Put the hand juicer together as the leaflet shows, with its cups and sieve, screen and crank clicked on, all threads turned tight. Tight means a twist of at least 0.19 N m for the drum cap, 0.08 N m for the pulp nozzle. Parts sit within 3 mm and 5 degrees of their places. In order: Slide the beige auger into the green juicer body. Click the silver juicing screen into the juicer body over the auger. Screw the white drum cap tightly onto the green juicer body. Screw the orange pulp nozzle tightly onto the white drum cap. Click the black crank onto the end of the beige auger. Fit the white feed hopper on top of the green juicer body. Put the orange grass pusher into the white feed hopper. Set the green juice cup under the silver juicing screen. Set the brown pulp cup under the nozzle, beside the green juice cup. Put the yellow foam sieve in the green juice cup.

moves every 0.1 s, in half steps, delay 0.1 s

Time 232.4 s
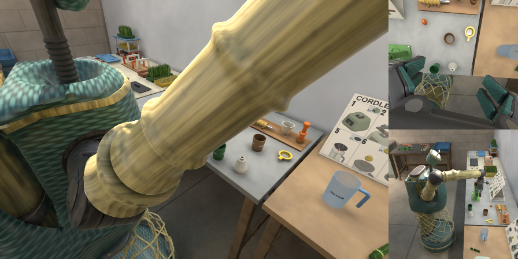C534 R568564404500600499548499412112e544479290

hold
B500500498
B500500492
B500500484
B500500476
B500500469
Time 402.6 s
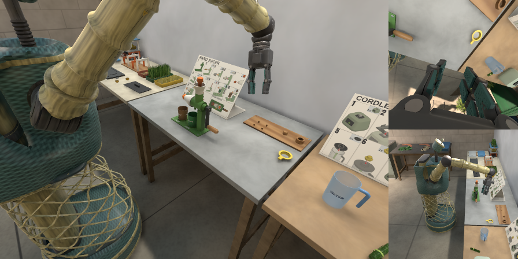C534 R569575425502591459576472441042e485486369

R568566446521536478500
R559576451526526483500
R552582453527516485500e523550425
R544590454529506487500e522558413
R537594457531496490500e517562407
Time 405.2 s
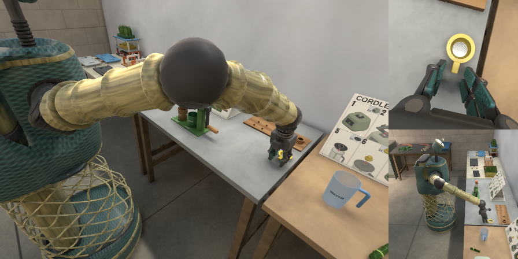C534 R595640401518597514560500420042e501527328

Re500500500
R498504502500500500465
hold
hold
R500504500
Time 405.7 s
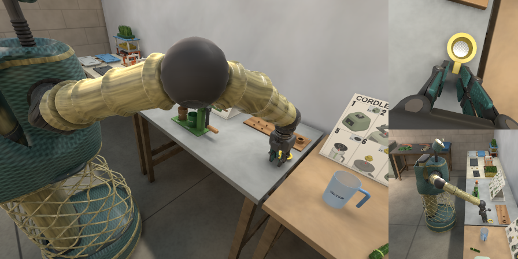C534 R595641401518597513560500420015e501527329

hold
hold
hold
R500502500500500498504
hold
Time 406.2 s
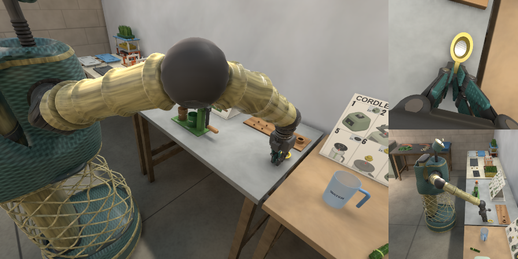C534 R595641401518597513560500420010e501527329

R500502500500500500504
hold
hold
hold
hold
R493480505498500500500
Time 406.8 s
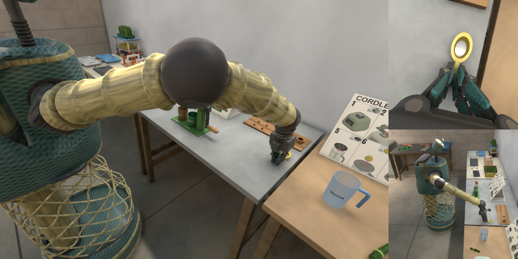C534 R595641401518597513560500420009e501527329

R482458511496500501500e488476500
R463438523493500505500
R446432534488500508500
R435432540485500511500
R428434543485500513500e481442535
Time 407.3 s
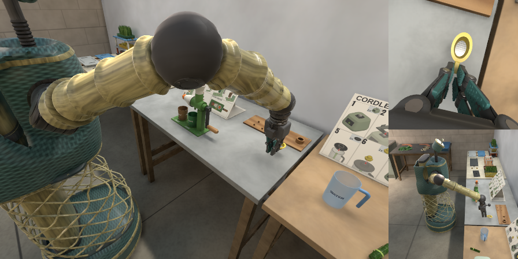C534 R586629406515599507560497420009e497518331

R424436542485500513500e481444535
R420440541483502513500e478444536
R414444540485500511500
R407452536485500511500
R398462528488500510500
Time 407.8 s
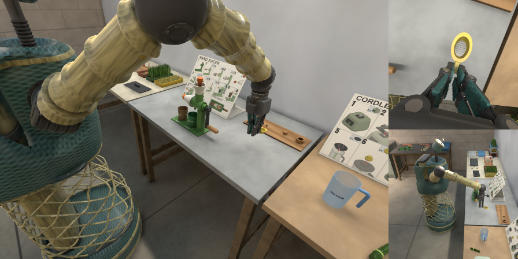C534 R565613416505600493560492420009e491503340

R395474524490498508500e468460506
R393486517494498509500e469470494
R390496508496498507500e467472491
R389504504497498505500e466474485
R389510502497496504500e469478483
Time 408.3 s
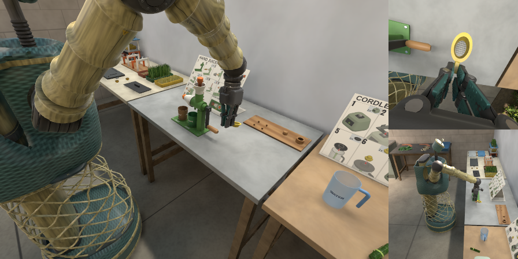C534 R534608420499599486562490422009e480490340

R391516503500496502500e471480484
R393520505502498500500e472482486
R394520511506496499500e475482491
R396520522509496498500e480482500
R402520539511496496500e485480515
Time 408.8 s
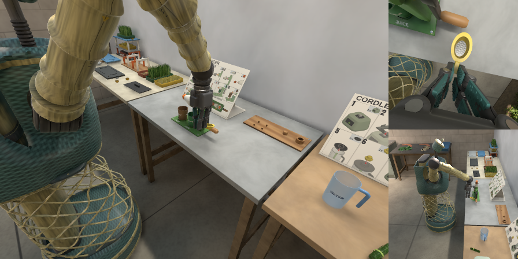C534 R508613422501599489564491424009e473485338

R411522558514496493500e489478533
R426522575521496488500e496476550
R441520588525496487500e498470569
R458518596525496487500e496468589
R472516596523498488500e493470596
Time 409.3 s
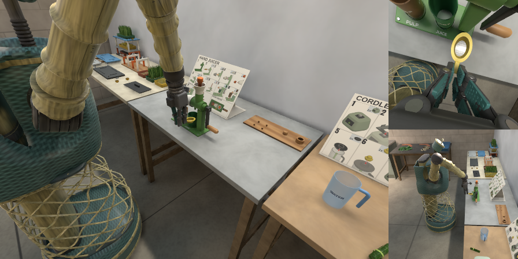C534 R488619440511599505566496425009e470477351

R490510578516498491500e499484577
R508504553509498496500e507496548
R511502527506498499500e508502520
R506500511e505502505
hold
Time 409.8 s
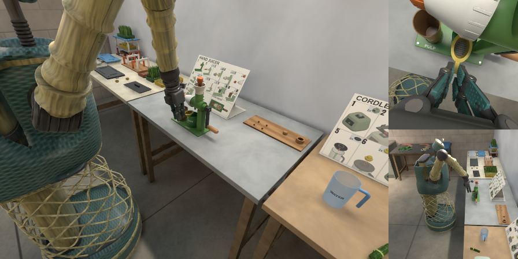C534 R487621454517598515567500426009e470473368

hold
hold
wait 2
R502498500
hold
hold
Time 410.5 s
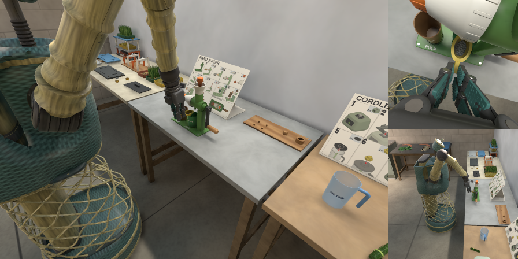C534 R487621455517597515567500426009e470473368

hold
R511500508
R521500517
R525504519e520514510
R521508517498500500500e520514512
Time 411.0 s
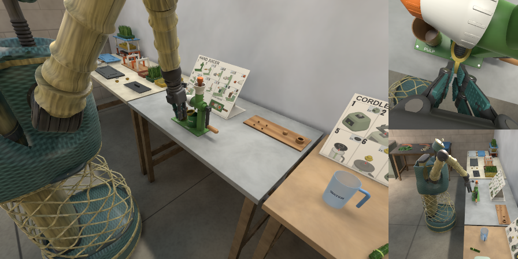C534 R489621456517597515567500426009e472474369

R512512511e513510517
R505514505e507504518
R502514502e505502515
R500514500e504502513
Re502500509
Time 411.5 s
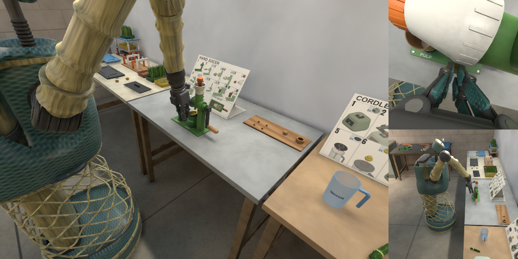C534 R493624459517598514567499426009e475477373

R498502500
hold
hold
R500500502500500502521
hold
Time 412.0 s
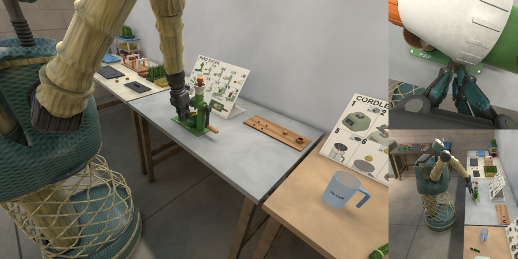C534 R493625459517598514567499426009e476476374

hold
R500500500
R498496498
R490480490
R479460483
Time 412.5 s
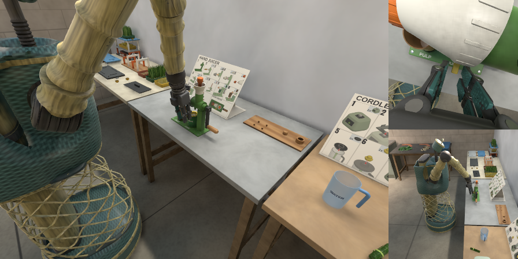C534 R493625459516598514567500426030e476477373

R471436484
R467422493498500502500e463488431
R460420514497500504500e471490451
R454424536e475486483
R461436539
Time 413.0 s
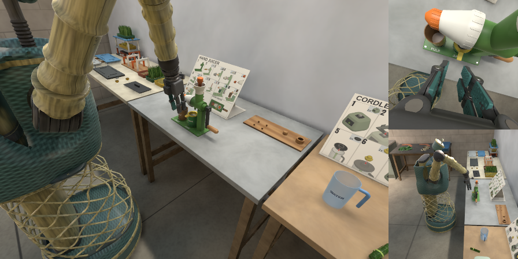C534 R485608457515598514567500426030e467473359

R472454527500500498500
R487476514
R497492504
hold
R500500500
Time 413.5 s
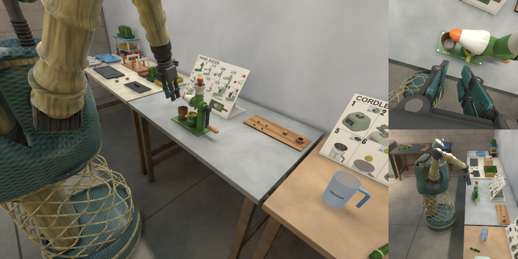C534 R478598463516598514567499426030e462469359

hold
hold
hold
hold
hold
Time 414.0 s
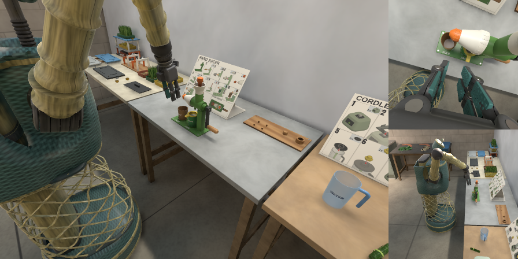C534 R479598463516598514567500426030e462470359

hold
hold
hold
hold
hold
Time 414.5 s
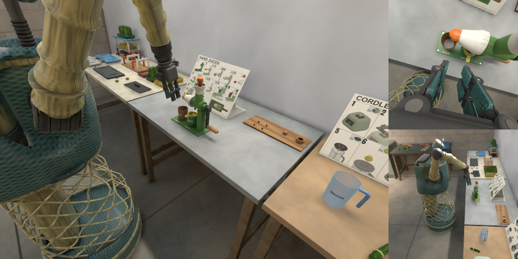C534 R479598463516598514567500426030e462470359

done
